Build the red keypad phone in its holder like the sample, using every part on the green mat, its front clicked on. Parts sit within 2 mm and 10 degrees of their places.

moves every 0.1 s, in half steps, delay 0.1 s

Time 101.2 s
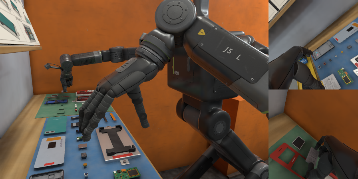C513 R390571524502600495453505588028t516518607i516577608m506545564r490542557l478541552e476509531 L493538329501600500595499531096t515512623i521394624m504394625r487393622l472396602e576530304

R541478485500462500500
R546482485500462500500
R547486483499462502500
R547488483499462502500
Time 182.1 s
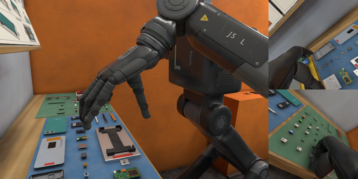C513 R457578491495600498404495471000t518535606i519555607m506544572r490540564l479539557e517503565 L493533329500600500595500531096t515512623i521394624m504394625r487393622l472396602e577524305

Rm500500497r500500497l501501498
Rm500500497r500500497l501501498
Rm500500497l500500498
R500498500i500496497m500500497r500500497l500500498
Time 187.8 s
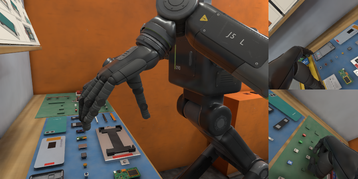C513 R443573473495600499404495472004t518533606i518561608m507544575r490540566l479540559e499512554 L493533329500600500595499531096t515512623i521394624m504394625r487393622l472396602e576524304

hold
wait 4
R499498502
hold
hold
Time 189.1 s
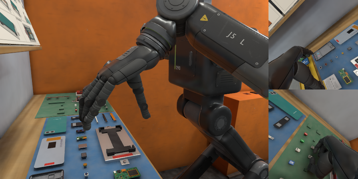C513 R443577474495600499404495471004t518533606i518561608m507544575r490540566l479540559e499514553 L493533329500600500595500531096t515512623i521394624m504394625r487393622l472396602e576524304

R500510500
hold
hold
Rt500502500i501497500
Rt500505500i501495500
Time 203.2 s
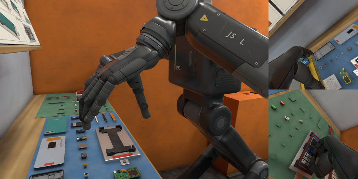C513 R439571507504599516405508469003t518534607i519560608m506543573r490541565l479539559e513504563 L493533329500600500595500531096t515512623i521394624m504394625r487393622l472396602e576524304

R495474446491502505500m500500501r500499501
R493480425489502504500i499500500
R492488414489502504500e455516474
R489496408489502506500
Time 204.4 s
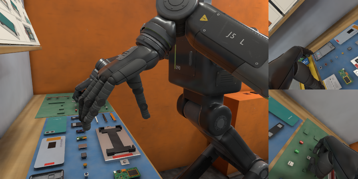C513 R434573470495600499404495472004t518533606i518561608m506543574r490540566l478539560e494515549 L493533329500600500595500531096t515512623i521394624m504394625r487393622l472396602e577524305

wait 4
R499498502
hold
hold
hold
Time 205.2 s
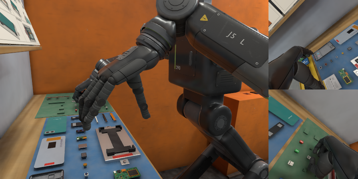C513 R434573470495600499404495472004t518533606i518561608m506543574r490540566l478539560e494515549 L493533329500600500595500531096t515512623i521394624m504394625r487393622l472396602e577524305

R502510501
R502522501
R500524500
R500516500
R502508501
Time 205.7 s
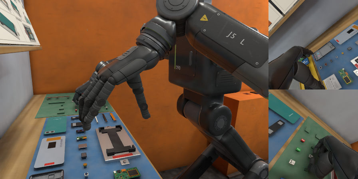C513 R434577470495600499404495472004t518533606i518561608m506543574r490540566l478539560e494517548 L493533329500600500595500531096t515512623i521394624m504394625r487393622l472396602e577524305

R502504501
hold
Rt500502500i501497500
Rt500505500i501495500
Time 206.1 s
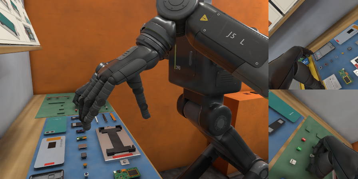C513 R434578470495600499404495472004t518533606i518561608m506543574r490540566l478539560e494517548 L493533329500600500595500531096t515512623i521394624m504394625r487393622l472396602e577524305

Ri501495500
Ri500495500
Rt500497500i500499499
Rt500499498i500497497m500500499r500500499l500500499
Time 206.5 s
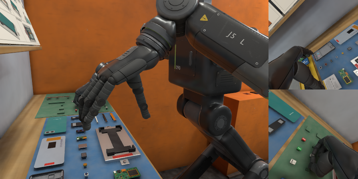C513 R434578470495600499404495472000t518537607i519556609m506543574r490540566l478539560e494517548 L493533329500600500595500531096t515512623i521394624m504394625r487393622l472396602e577524305

R500500500t501503497i501496497m500500497r500500497l501500497
Ri501495498m500500497
Rm500500497r500500497l501501497
Rm500500497r500500497
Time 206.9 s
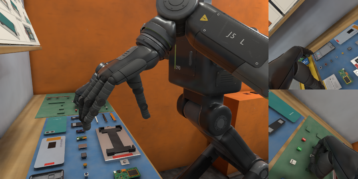C513 R434578470495600499404495472000t518535606i519555607m507544572r490540563l479539557e494517548 L493533329500600500595500531096t515512623i521394624m504394625r487393622l472396602e577524305

Rm500500497r500500497l500500498
Rt500505498m500500497r500500497l500500498
hold
Rm500500497r500501497l500501498
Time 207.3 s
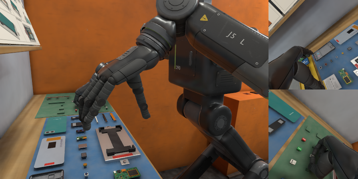C513 R434578470495600499404495472000t518535606i519555608m507544567r490540559l479540554e494517548 L493533329500600500595500531096t515512623i521394624m504394625r487393622l472396602e577524305

R502494501
R502486501m500500497l500501498
R500476504m500501498r499501499
R500466511503500499500
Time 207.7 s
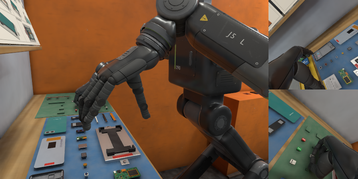C513 R434577470495600499404495472000t518535606i519555608m507544564r491541557l478541552e495516549 L493533329500600500595499531096t515512623i521394624m504394625r487393622l472396602e577524305

R503458529505500498500
R503454554509500495500m500501499r500502499l500501499
R506460577509502493500
R508470593509502493500
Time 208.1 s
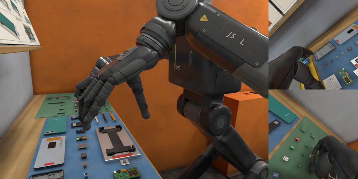C513 R435570476497600503404498472000t518535606i519555608m507545563r490542556l478542551e497512552 L493533329500600500595499531096t515512623i521394624m504394625r487393622l472396602e577524305

R508484602511502494500
R509494606512502492500
R508506597512502492500
R506514587509502493500
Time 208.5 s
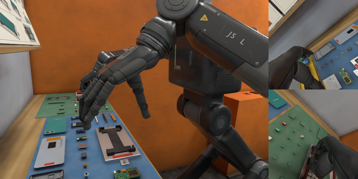C513 R437566500503599511404505473000t518535606i519555608m507545562r490543556l478542551e510504561 L493533329500600500595500531096t515512623i521394624m504394625r487393622l472396602e577524305

R505522565509500495500
R502524540506500496500
R500520520
R499510506
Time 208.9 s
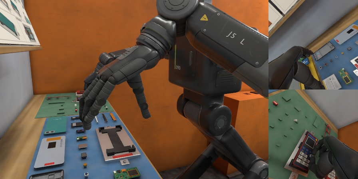C513 R437571512506598516404510474000t518535606i519555608m507545562r490543556l478542551e514503563 L493533329500600500595500531096t515512623i521394624m504394625r487393622l472396602e577524305

hold
R501498498502502501500
hold
R501498498500500500500
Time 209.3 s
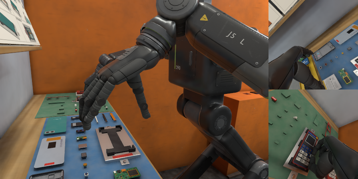C513 R437571512506598517404510475000t518535606i519555608m507545562r490543556l478542551e514503563 L493533329500600500595500531096t515512623i521394624m504394625r487393622l472396602e577524305

hold
hold
R500508500503502499500
R500516500503504499500
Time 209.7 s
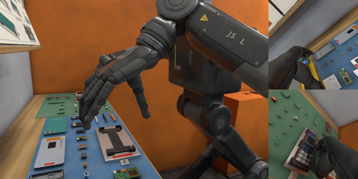C513 R437571512506598517404510475000t518535606i519555608m507545562r490543556l478542551e513503563 L493533329500600500595500531096t515512623i521394624m504394625r487393622l472396602e577524305

R502516501
R502510501
R500504500
hold
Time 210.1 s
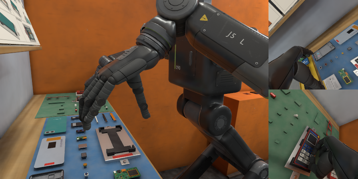C513 R438575512507598518403511477000t518535606i519555608m507545562r490543556l478542551e513504563 L493533329500600500595500531096t515512623i521394624m504394625r487393622l472396602e577524305

R499500497
R500498496t500503499i500496498
Rt500501499i500499499
R499498497t500499500i500501500
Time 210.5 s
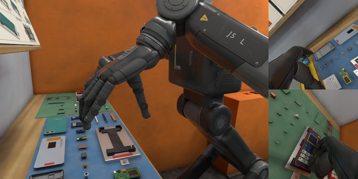C513 R437575512507598518403511477000t517535606i519555608m507545562r490543556l478542551e512504563 L493533329500600500595500531096t515512623i521394624m504394625r487393622l472396602e577524305

Rt500499500i500502500
hold
Rt500501500i500503500m500499505r500499502l500499501
Rm500499506r500498506l501498505
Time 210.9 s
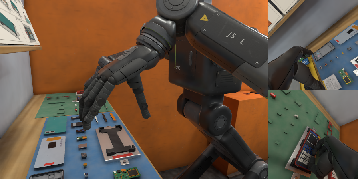C513 R437575512507598518403511477002t517534606i519557608m507545563r490543556l478542551e512504562 L493533329500600500595500531096t515512623i521394624m504394625r487393622l472396602e577524305

Rm500500506r500499504l500498504
R500494500t500501500m500500506r500497504l501498506
R500486500m500499505r500498504
R502478494t500498500i499502500m500499504l501500504
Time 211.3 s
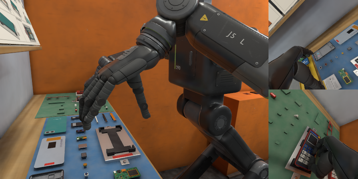C513 R437574512507598518403511477001t518535606i519559608m507544571r490540562l478539557e512504563 L493533329500600500595500531096t515512623i521394624m504394625r487393622l472396602e577524305

R504472485497500501500l500500502
R508470466497500503500r500501502
R512470442494498504500
R516478422491498505500
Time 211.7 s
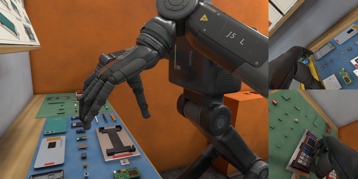C513 R438569507505599516403509476003t517533606i518560608m507543574r490540565l478539560e511504562 L493533329500600500595500531096t515512623i521394624m504394625r487393622l472396602e577524305

R519484410489498504500e467510481
R521492405491498507500
R520496402491496507500
R521504405489496506500
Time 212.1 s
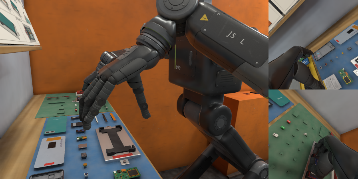C513 R442566488501600509403503474004t517533606i518560608m507543574r490540566l478539560e504507557 L493533329500600500595500531096t515512623i521394624m504394625r487393622l472396602e577524305

R520506404489498506500
R519514410489498504500
R517520425491498505500e460528461
R514524443494498504500
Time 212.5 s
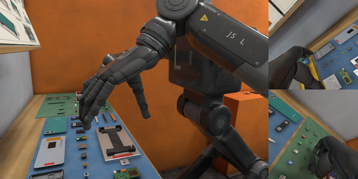C513 R446569469497600502404498472004t517533606i518560608m507543574r490540566l478539560e495514549 L493533329500600500595500531096t515512623i521394624m504394625r487393622l472396602e577524305

R509524465494498504500
R504520485
hold
hold
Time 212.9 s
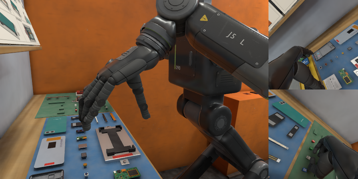C513 R447573462495600499404495472004t517533606i518560608m507543574r490540566l478539560e493517547 L493533329500600500595499531096t515512623i521394624m504394625r487393622l472396602e577524305

hold
R500512500
R500522500
R502524501
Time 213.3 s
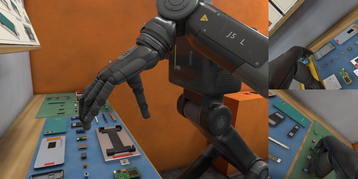C513 R447576462495600498404495471004t517533606i518560608m507543574r490540566l478539560e493518547 L493533329500600500595500531096t515512623i521394624m504394625r487393622l472396602e577524305

R500516500
R500510500
hold
hold
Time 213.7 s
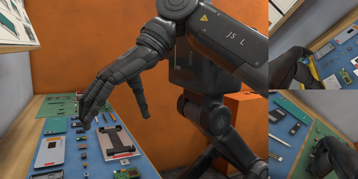C513 R447578462495600498404495471004t517533606i518560608m507543574r490540566l478539560e493519546 L493533329500600500595500531096t515512623i521394624m504394625r487393622l472396602e577524305

Rt500502500i500497500
Rt500505500i501495500
Ri501495500
Ri501495500
Rt500498500i500499499
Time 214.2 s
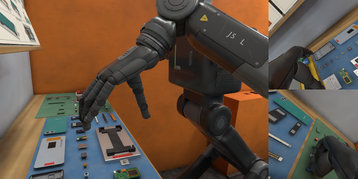C513 R447578462495600498404495471000t517537606i519557608m507543574r490540566l478539560e493519546 L493533329500600500595500531096t515512623i521394624m504394625r487393622l472396602e577524305

Rt500500498i500497497m500500499r500500499l501500499
Rt501503497i501496497m500500497r500500497l501500497
hold
Rt501505498m500500497r500500497l501500497
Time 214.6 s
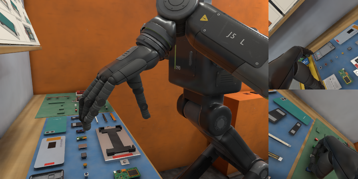C513 R447578462495600498404495472000t518535606i519555607m507544572r490540564l479539558e493519546 L493533329500600500595500531096t515512623i521394624m504394625r487393622l472396602e577524305

Ri500496499m500500497r500500497l501500497
Rm500500497r500500497
Rm500500497r500500497l500500498
R502496501
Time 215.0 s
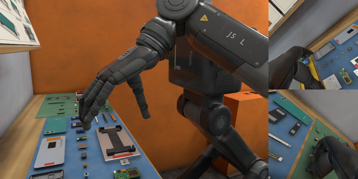C513 R447578462495600498404495472000t518536606i519555608m507544569r490540561l480539555e493519546 L493533329500600500595500531096t515512623i521394624m504394625r487393622l472396602e577524305

R502488501m500500497r500501497l500501498
R498476504498500499500
R497466512497500497500m500500497
R494460530496500494500t500505498m500501498r499501499l500501499
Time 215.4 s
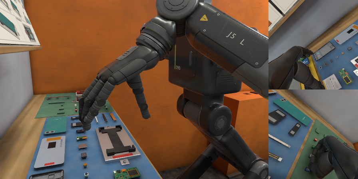C513 R447576462495600498404495472000t518536606i519555608m507544565r491541557l479540552e493518547 L493533329500600500595499531096t515512623i521394624m504394625r487393622l472396602e577524305

R487456555493500491500
R480460581490502487500
R475472598489502484500i501495497m500501499r500502499l500501499
R475484604489502484500
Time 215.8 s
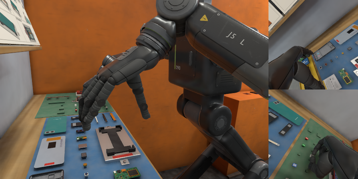C513 R445568472502600494404500472000t518536606i519555608m507545563r490541557l479541551e500511555 L493533329500600500595500531096t515512623i521394624m504394625r487393622l472396602e577524305

R474494606491500485500
R474504600490500487500
R477516588490502487500
R484522567493502491500
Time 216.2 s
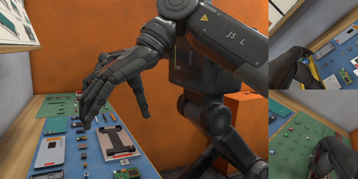C513 R440566493512598487404508472000t517536606i519555608m507545562r490543556l478542551e512504562 L493533329500600500595500531096t515512623i521394624m504394625r487393622l472396602e577524305

R492526540496500494500
R496520520498500495500
R499510506
hold
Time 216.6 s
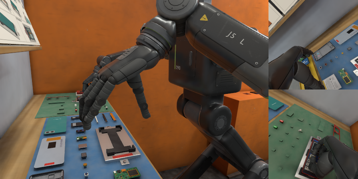C513 R437571504518597482405513473000t517536606i519555608m507545562r490543556l478542551e514503563 L493533329500600500595500531096t515512623i521394624m504394625r487393622l472396602e577524304

hold
hold
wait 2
R499498497
hold
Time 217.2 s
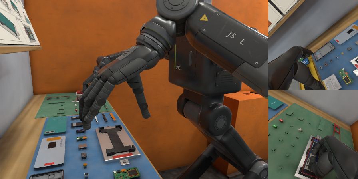C513 R438572504518597483405513473000t517536606i519555608m507545562r490543556l478542551e514503563 L493533329500600500595500531096t515512623i521394624m504394625r487393622l472396602e577524305

hold
hold
R503508499501498503500
R503516497500496504500
R503516497
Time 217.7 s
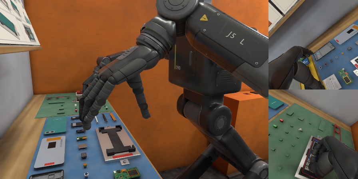C513 R438573503517597483405512472000t517536606i519555608m507545562r490543556l478542551e514503563 L493533329500600500595500531096t515512623i521394624m504394625r487393622l472396602e577524305

R503510499
R500504500
hold
R497500501
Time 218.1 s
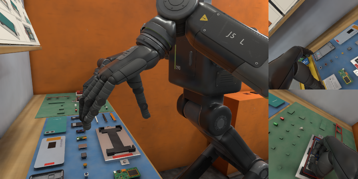C513 R438575503516597483405511471000t517536606i519555608m507545562r490543556l478542551e514504563 L493533329500600500595500531096t515512623i521394624m504394625r487393622l472396602e577524305

Rt501504498i501496498
R497498501t500501499i500499499
Rt500499500i500501500
Rt500498500i500502500
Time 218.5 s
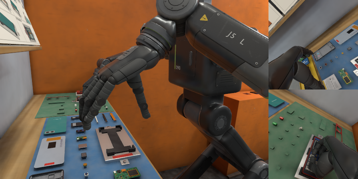C513 R437575504516597483405511471000t518535606i519555608m507545562r490543556l478542551e514504563 L493533329500600500595500531096t515512623i521394624m504394625r487393622l472396602e577524305

hold
Rt500501500i500502500m500499505r500499502l500499501
Rm500499506r500498506l500498505
Rm500500506r500499504l500499504
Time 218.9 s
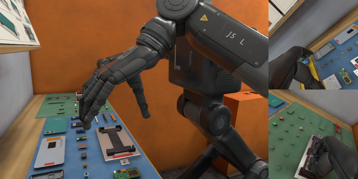C513 R437575503516597483405511471001t518535606i519558608m507544567r490542558l478541552e513504563 L493533329500600500595500531096t515512623i521394624m504394625r487393622l472396602e577524305

R501494498m499500506r500499503l501499506
R501488498m499499505r500498504
R504478495501500503500t500497500i499503499m500499504l501499503
R512470488502500505500r500499503
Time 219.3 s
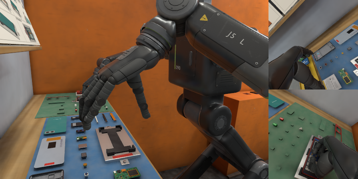C513 R438573503516597483405511471001t518535606i518559608m506543573r490539564l479539558e514503563 L493533329500600500595500531096t515512623i521394624m504394625r487393622l472396602e577524305

R527466468506500507500t500498500m500500501r500500502l500500501
R543470447507500509500r500501501
R557476429508500512500r500501501
R565486419510500513500
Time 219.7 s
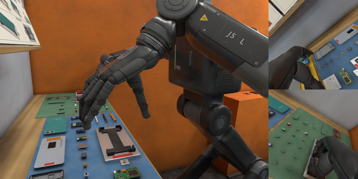C513 R445567494509599488404505472004t517533606i518561607m506543574r490540565l479539559e516502564 L493533329500600500595500531096t515512623i521394624m504394625r487393622l472396602e577524305

R570496413510500511500
R568504412510500511500
R564512417508500512500e448534469
R557520429508500512500e445536465
